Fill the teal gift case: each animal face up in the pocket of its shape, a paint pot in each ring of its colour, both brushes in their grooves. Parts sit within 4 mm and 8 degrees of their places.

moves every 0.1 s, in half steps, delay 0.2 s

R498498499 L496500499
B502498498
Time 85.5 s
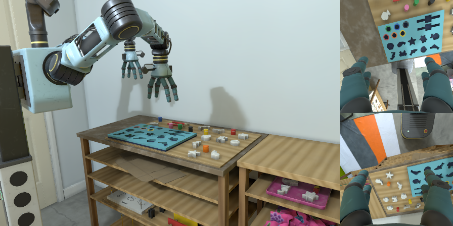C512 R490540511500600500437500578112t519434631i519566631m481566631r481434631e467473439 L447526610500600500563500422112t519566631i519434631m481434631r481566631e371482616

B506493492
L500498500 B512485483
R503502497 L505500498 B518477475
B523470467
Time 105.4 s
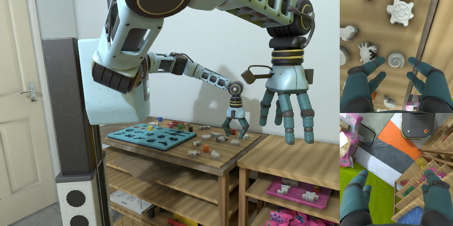C512 R559540383500600500496500600112t519434631i519566631m481566631r481434631e498474338 L575596550500600500585500448046t519531631i519469631m481469631r481531631e509510566

hold
L502504501
hold
hold
hold
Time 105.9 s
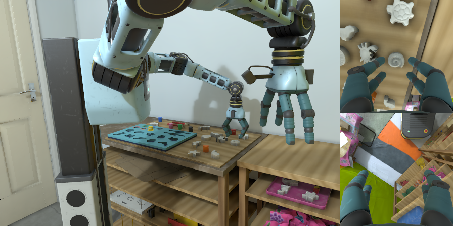C512 R559540383500600500496500600112t519434631i519566631m481566631r481434631e498474338 L575596550500600500585500448046t519531631i519469631m481469631r481531631e509510566

L503514499
L503526499500498500500
L503536499
L503538499
L503532499
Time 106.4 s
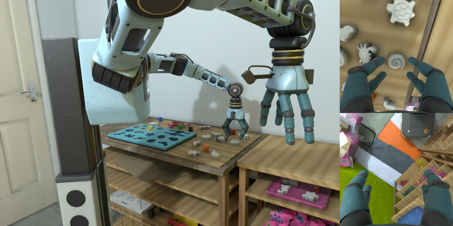C512 R559540383500600500496500600112t519434631i519566631m481566631r481434631e498474338 L575599550500600500586500448046t519531631i519469631m481469631r481531631e510512565

L503522499t500494500i500506500m500506500r500494500
L503514499t500488500i500512500m500512500r500488500
L503510499t500488500r500488500
Lt500497500i500505499m500505499r500495499
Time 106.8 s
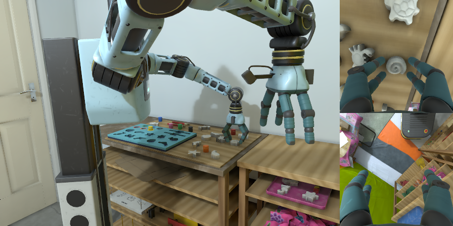C512 R559540383500600500496500600112t519434631i519566631m481566631r481434631e498474338 L575604550500600500586500448037t519526631i519473631m481473631r481527631e511514564

Lt500497498i500509497m500509497r500490497
Lt500494497i500515494m500515494r500484494
Lt500492497i500515495m500515495
Lr500484494
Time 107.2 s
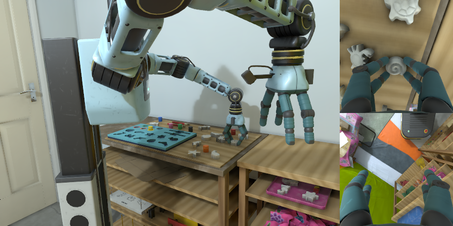C512 R559540383500600500496500600112t519434631i519566631m481566631r481434631e498474338 L575604550500600500586500448026t519521630i519478631m481479631r481524631e511514564

R503502497 Lr500484495
R503494497e497482503 L503492499t500496499i500511497m500510497r500486496e488484511
R503478497e497466503 L503476499t500498500i500508498m500508498r500489497e488468511
R503460499e497450503 L503458499e488452511
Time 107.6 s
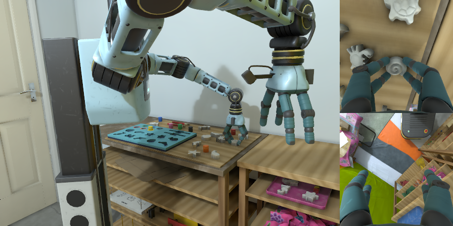C512 R559539383500600500496500600112t519434631i519566631m481566631r481434631e498474338 L575603550500600500586500448024t519520630i519479630m481480630r481523631e511513564

R503446499e496440505 L501446496e487444513
R503444499e496440505 L501444496e485444512
R503448497e496442505 L503448499e485446512
R503456497e499444504 L503454499e488450511
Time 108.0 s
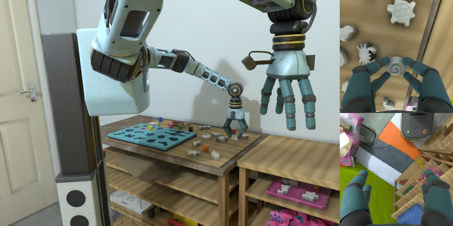C512 R559530383500600500496500600112t519434631i519566631m481566631r481434631e498465338 L574594550500600500586500448025t519520630i519479630m481479630r481523631e511504564

R505462498e499444504 L503460499e489450509
R505474498e501450504 L503472497e491458508
hold
hold
